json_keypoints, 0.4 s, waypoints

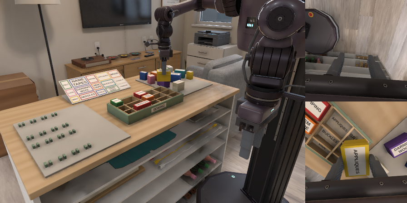R 321 -419 152, 0 0 -100, -31 -95 0, 54. L 389 298 167, 0 0 -100, 91 41 0, 51. Base. Camera 737 601 467, -30 -86 -41, -94 33 0
{"right": {"points": [321.0, -419.1, 272.4, 332.2, -384.3, 152.3, 309.6, -454.6, 152.5]}, "left": {"points": [389.4, 297.7, 287.5, 421.2, 312.2, 167.4, 356.7, 282.9, 167.6]}, "base": [0.0, 0.0, 0.000]}

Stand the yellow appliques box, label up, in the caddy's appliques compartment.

{"right": {"points": [394.2, -396.3, 260.3, 384.0, -362.4, 140.2, 405.4, -430.1, 140.3]}, "left": {"points": [389.5, 297.8, 287.4, 421.2, 312.3, 167.2, 356.8, 283.0, 167.5]}}
